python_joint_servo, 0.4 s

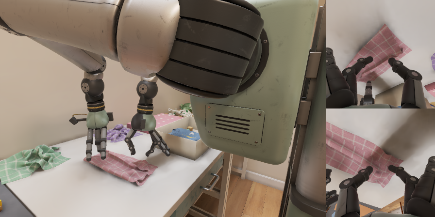R joints 113 17 -119 124 -54 5 -22, 392 -28 58, 1 10 -99, -81 -58 -7, 36, tips 0 -27 145, 23 103 129, 0 26 147, -23 100 131. L joints 104 18 -113 95 -65 17 -61, 524 40 62, -6 -11 -99, 66 -75 5, 36, tips 0 28 145, 23 -102 129, 0 -26 147, -23 -103 129. Torso joints 649. Base. Camera -17 461 352, 54 -82 -19, -83 -55 5
right.servo_j([1.975, 0.289, -2.074, 2.166, -0.951, 0.081, -0.378])
right.gripper.move(0.036)
right.move_thumb(0.000, -0.027, 0.145)
right.move_index(0.023, 0.103, 0.129)
right.move_middle(0.000, 0.026, 0.147)
right.move_ring(-0.023, 0.100, 0.131)
left.servo_j([1.823, 0.312, -1.974, 1.650, -1.128, 0.292, -1.073])
left.gripper.move(0.036)
left.move_thumb(0.000, 0.028, 0.145)
left.move_index(0.023, -0.102, 0.129)
left.move_middle(0.000, -0.026, 0.147)
left.move_ring(-0.023, -0.103, 0.129)
torso.move(0.649)
base.move(0.000, 0.000, 0.000)

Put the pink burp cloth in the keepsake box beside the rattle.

right.servo_j([1.967, 0.320, -2.078, 2.140, -0.935, 0.087, -0.297])
right.move_thumb(0.000, -0.028, 0.145)
right.move_middle(0.000, 0.026, 0.146)
right.move_ring(-0.023, 0.103, 0.128)
left.servo_j([1.800, 0.386, -1.934, 1.723, -1.130, 0.254, -0.888])
left.move_index(0.023, -0.103, 0.129)
